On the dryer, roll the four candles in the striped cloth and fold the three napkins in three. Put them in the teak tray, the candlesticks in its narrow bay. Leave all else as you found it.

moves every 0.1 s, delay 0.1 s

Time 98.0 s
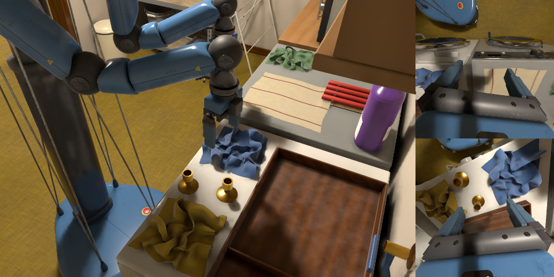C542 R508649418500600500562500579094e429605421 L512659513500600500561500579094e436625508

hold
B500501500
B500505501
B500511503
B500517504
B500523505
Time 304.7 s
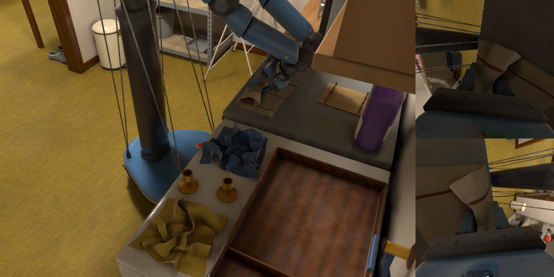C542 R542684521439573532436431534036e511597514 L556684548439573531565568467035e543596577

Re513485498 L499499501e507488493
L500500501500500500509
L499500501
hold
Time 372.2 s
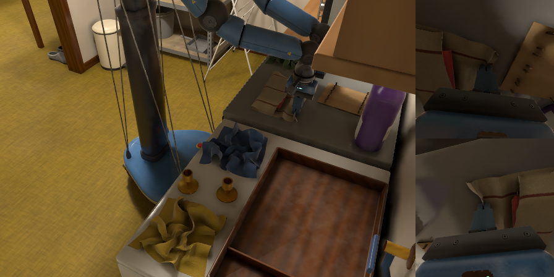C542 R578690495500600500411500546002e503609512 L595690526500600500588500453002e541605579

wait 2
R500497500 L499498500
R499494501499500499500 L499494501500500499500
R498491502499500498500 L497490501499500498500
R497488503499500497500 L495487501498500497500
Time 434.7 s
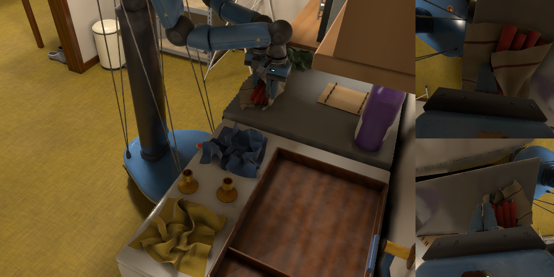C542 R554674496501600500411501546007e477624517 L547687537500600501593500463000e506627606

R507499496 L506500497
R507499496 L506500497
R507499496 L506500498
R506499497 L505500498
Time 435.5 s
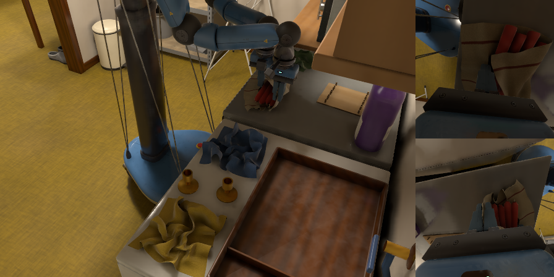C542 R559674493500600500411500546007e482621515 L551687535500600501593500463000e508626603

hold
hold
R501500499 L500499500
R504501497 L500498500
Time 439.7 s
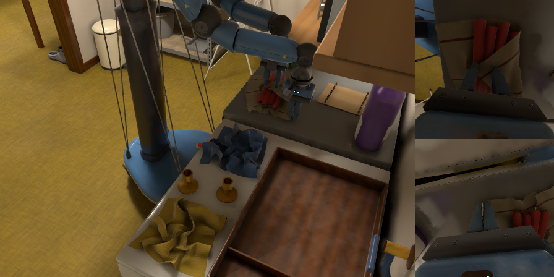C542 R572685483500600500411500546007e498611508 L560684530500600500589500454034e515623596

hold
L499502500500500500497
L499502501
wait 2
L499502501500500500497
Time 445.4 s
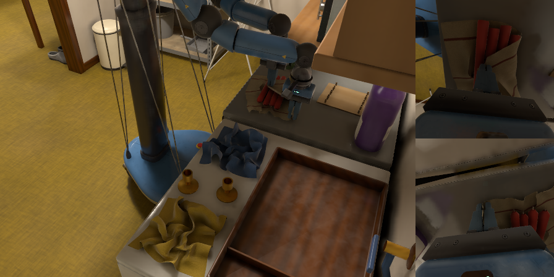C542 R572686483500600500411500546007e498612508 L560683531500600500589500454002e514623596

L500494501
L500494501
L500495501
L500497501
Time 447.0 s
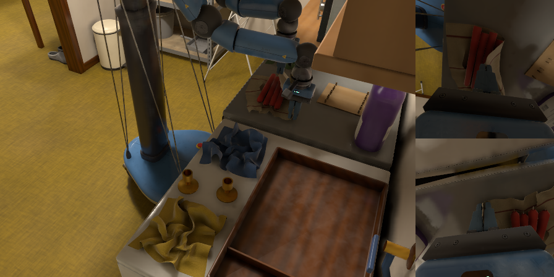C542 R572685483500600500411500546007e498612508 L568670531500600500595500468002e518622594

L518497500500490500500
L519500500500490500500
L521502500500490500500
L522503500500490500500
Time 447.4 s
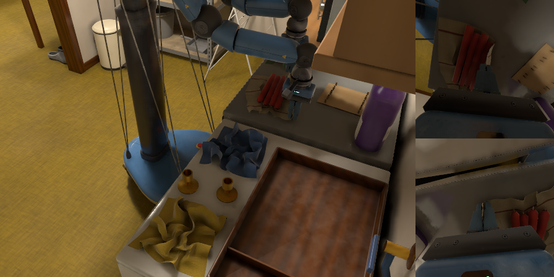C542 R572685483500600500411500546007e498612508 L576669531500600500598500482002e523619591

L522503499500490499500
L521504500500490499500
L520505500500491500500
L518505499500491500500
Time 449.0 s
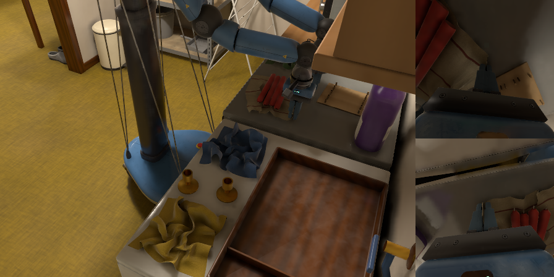C542 R573686484500600500411500546007e498611508 L600687529499600499598501521002e543604580

hold
hold
L500501500502500500528
L498500496
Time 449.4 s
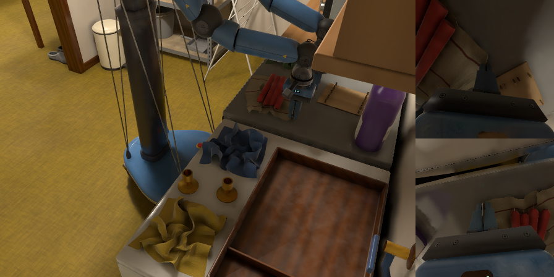C542 R573686484500600500411500546007e498611508 L600687529499600499598501521002e543604580

L498500497
hold
L500499500500500499500
L500499500
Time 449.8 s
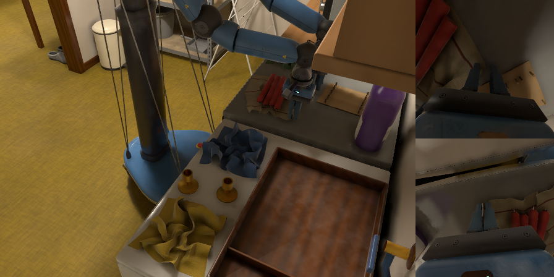C542 R572686483500600500411500546007e498611508 L600687528499600500598501522030e544602578

hold
hold
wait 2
L499491500500502500506
L499481500500505500500
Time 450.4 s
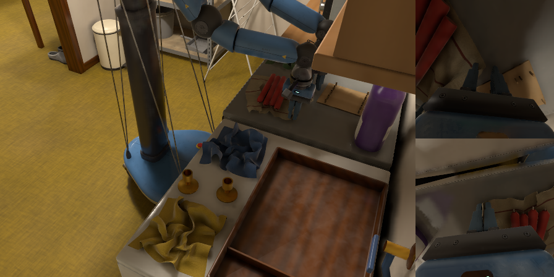C542 R572686483500600500411500546007e498612508 L600687528500600500598500522030e544603579

L498476501500507500500
L495475501500509500500
L484478501500511500500
L473481500500511500500
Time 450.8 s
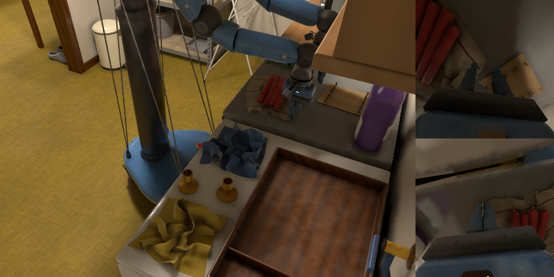C542 R572686483500600500411500546007e498611508 L599678528500600500599500512036e540607581

L461485500501510500500
L453487501501510500500
L449490502500511500500
L449494502500511501500
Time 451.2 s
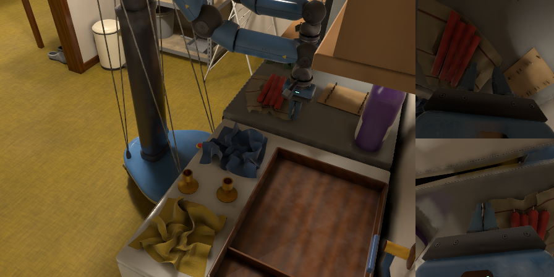C542 R572686483500600500411500546007e498611508 L583671528501600500600499495036e529615587

L452499501500509501500
L454503501500507501500
L454507502500506501500
L453511502500506500500
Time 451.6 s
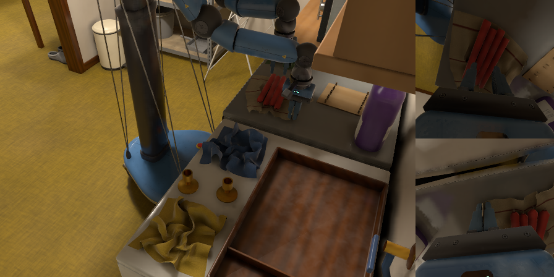C542 R572685483500600500411500546007e498611508 L562669529500600500598500482036e516622594

L456515502500506500500
L463518500500506500500
L475519498500504501500
L486519496500503501500
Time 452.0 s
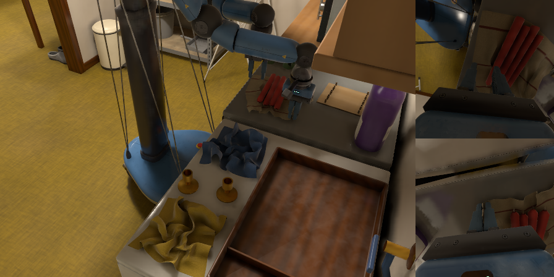C542 R572685483500600500411500546007e498611508 L543676530501600500596499473036e507626601

L494518497
L498514498
L499507499
hold
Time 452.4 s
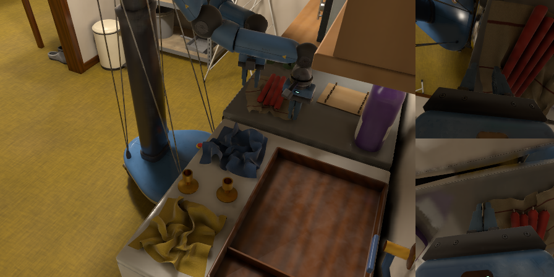C542 R572686483500600500411500546007e498612508 L539683528500600500595500470036e506626601

hold
hold
hold
L500502500
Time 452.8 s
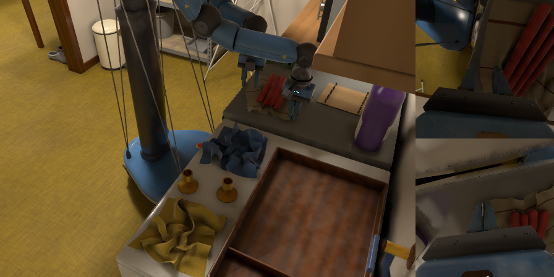C542 R572685483500600500411500546007e498612508 L539684528500600500595500470036e506626601

L500505500
L500508500
L500510500
L500510500
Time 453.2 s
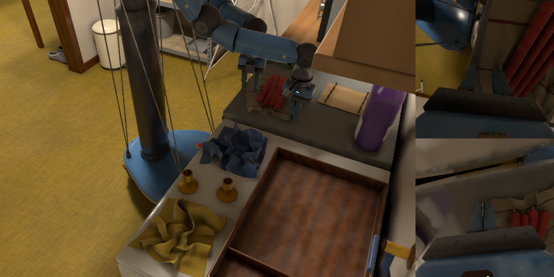C542 R572686483500600500411500546007e498612508 L539686528500600500595500470036e506626601

L500508500
L500506500
L500504500
hold
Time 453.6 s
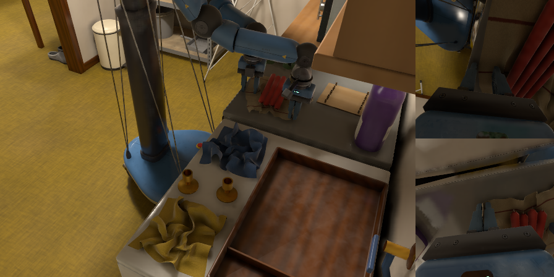C542 R572686483500600500411500546007e498612508 L539690528500600500595500470036e506626601

hold
hold
L500502500501500500497
L501502500501500500496
hold
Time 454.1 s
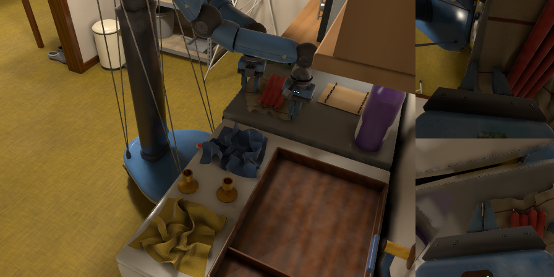C542 R572685483500600500411500546007e498611508 L539690528500600500595500470036e506626600

L501502501500500501497
L502502501
L502502500500500500497
hold
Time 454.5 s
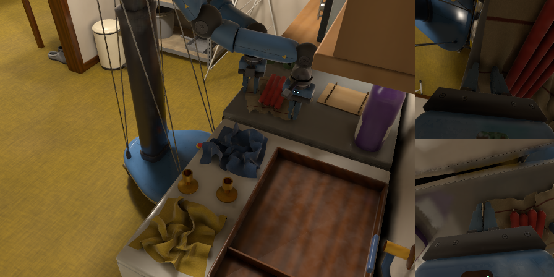C542 R572685483500600500411500546007e498611508 L540690528500600500595500470029e506626600

L501502500500500500497
hold
L501502501501500501497
L502502500
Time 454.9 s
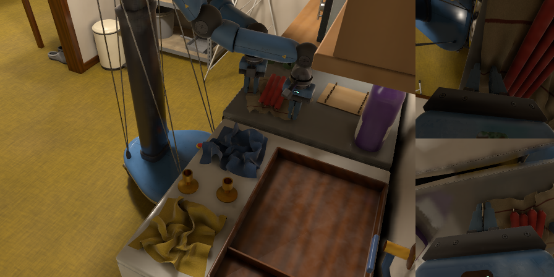C542 R572685483500600500411500546007e498611508 L541690528500600499595499470023e507625600

L502502500500500500497
hold
L501502501500500500497
L502502500
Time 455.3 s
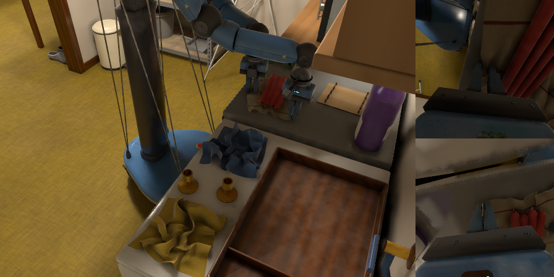C542 R572685483500600500411500546007e498612508 L541690527500600500595500470017e507625600

L502502500501500500497
hold
L501502500500500501497
hold
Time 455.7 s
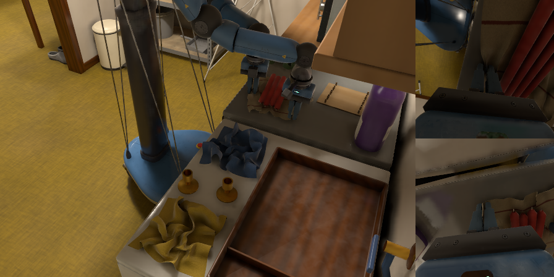C542 R572685483500600500411500546007e498612508 L542690527500600500596500470011e507625599

L501502500500500500497
L502502500
hold
hold
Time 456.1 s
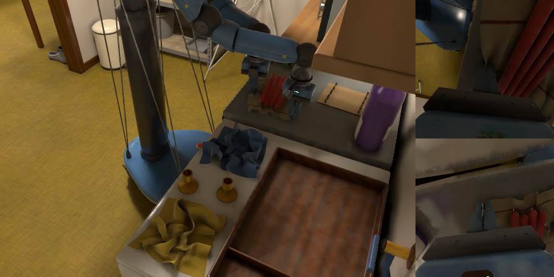C542 R572685483500600500411500546007e498612508 L543690527500600500596500470002e508625599

hold
L501500501501500500504
L501498501
L500497500
L499496500
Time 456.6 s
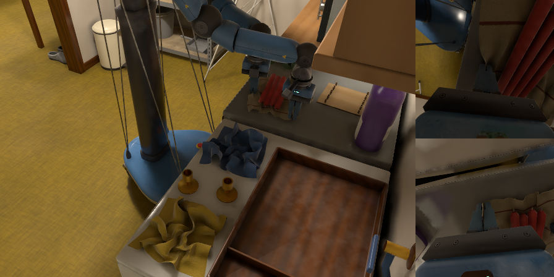C542 R572686483500600500411500546007e498612508 L543689527500600500596500470002e508625598

hold
L500499500
hold
hold
hold
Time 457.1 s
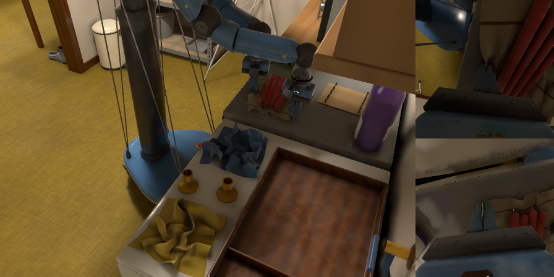C542 R572685483500600500411500546007e498612508 L543689527500600501596500470002e508625598

L499498501
L498496501
L498494502
L497493503
L496493504
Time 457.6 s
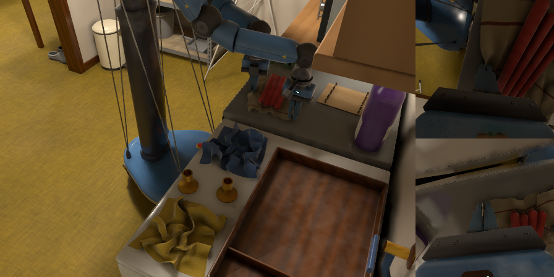C542 R572686483500600500411500546007e498612508 L543687528500600500596500470002e507625599

L496493504
L495494505
L495495505
L495496505
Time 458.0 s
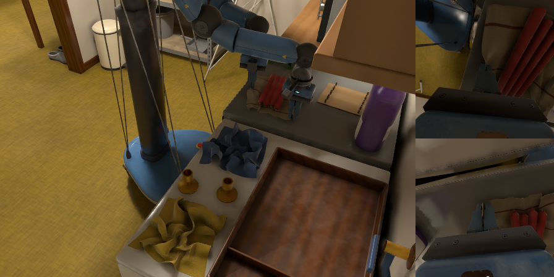C542 R572686483500600500411500546007e498612508 L541684529500600500596500470002e506626601

L495496506
L494496507
L495497506
L496498504
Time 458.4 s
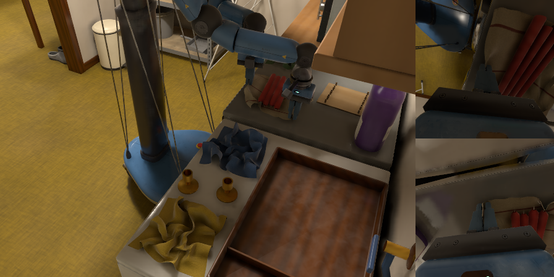C542 R572686483500600500411500546007e498612508 L539682532500600500596500470002e505627604

L497500503
L498500502
hold
hold
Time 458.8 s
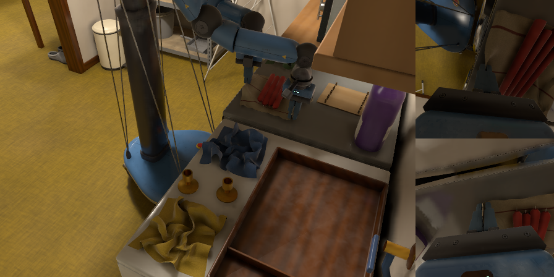C542 R572686483500600500411499546007e498612508 L538682533500600500596500470002e504627605

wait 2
L499500501500501500500
R499500501 L497501501500502500500
R499500502 L496502501500503501500
R498500503 L495502501500504501500
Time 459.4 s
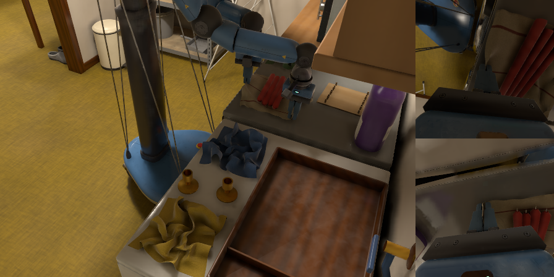C542 R572686483500600500411499546007e498612508 L537683533500600500595500469002e504627606

R498500503 L494502501500504500500
R498501503 L493502501500504500500
R498501503 L493502501500504500500
R498501504 L494502501500504500500
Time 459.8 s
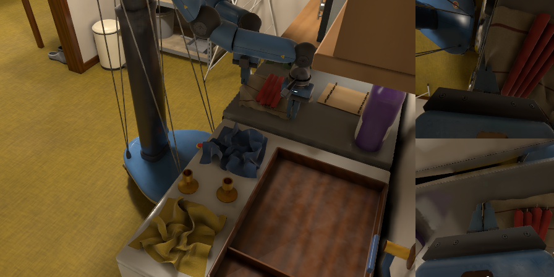C542 R571686485500600500411499546007e497612509 L535684534500600500593500463002e503627607

L495503502500504500500
R499500502 L495502502500503500500
R500500502 L496501501500502501500
R500500502 L497501500500502501500
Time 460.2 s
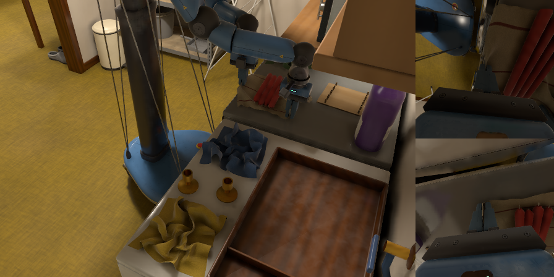C542 R570686486499600500411499546007e496613510 L533685534500600500591500459002e502627608

hold
hold
hold
R500500499500500499519
R501499499
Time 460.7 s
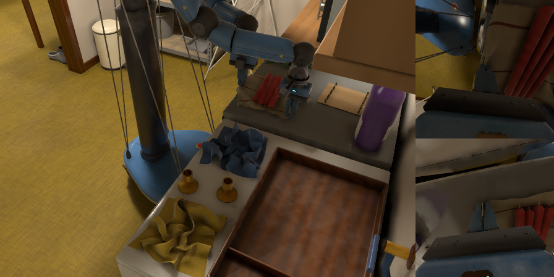C542 R570687486500600500411500546007e496613510 L532685534500600500590500457002e502627608

hold
R501500500
R500501500
R501500500
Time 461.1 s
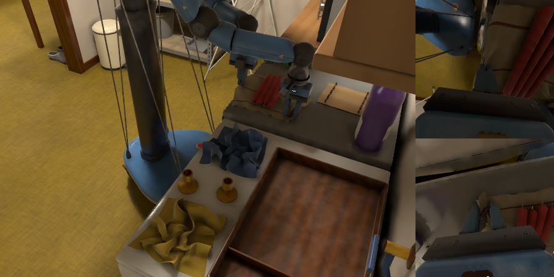C542 R571687486500600500411500546026e496613510 L532685534500600500590500457002e502627608

hold
R500499500
hold
hold
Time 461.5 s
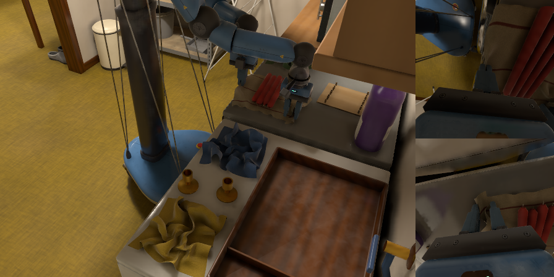C542 R571686486500600500411500546026e496613510 L532685534500600500590500457002e502627608

R501500499499500499500
R504500498498500497500
R507500497497500495500
R509501496497500494500
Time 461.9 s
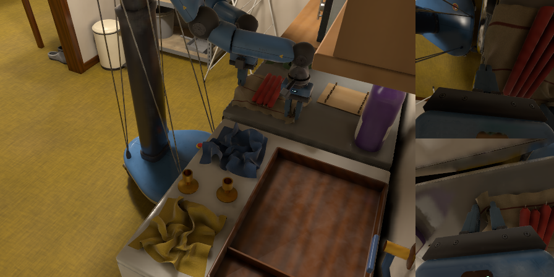C542 R572687485503600498411504546026e496613510 L532685534500600500590500457002e502627608

R510501496496500493500
R511501495496500493500
R511500495496500493500
R511499495497500493500
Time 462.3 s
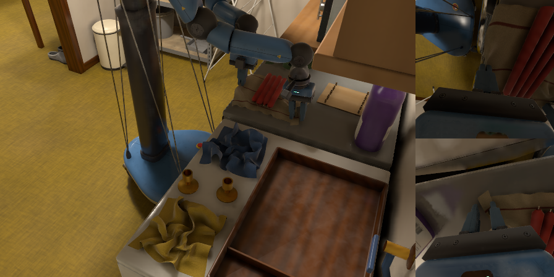C542 R577687483513599493412515545026e494614511 L532685534500600500590500457002e502627608

R511500496497500493500
R511500495496500493500
R511500495496500493500
R511500495497500493500
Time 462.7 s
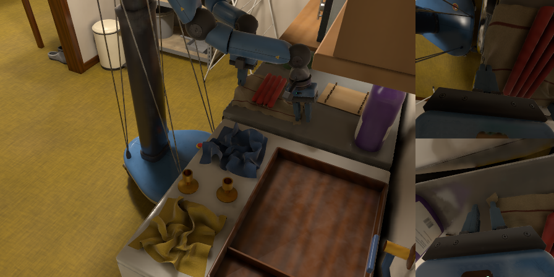C542 R582687481524596487414527544026e493615511 L532685534500600500590500457002e502627608

R509500496497500494500
R508500496497500495500
R506500497498500496500
R504500498499500497500
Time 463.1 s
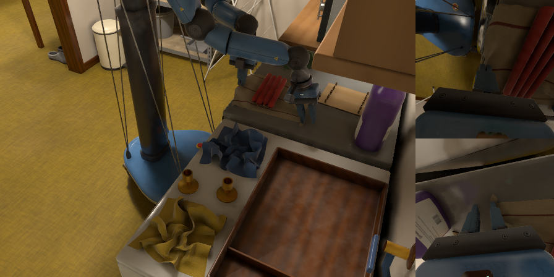C542 R586687479532593483417536543026e493616512 L532685534500600500590500457002e502627608

R502500499
hold
hold
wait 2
R500496500500500501500
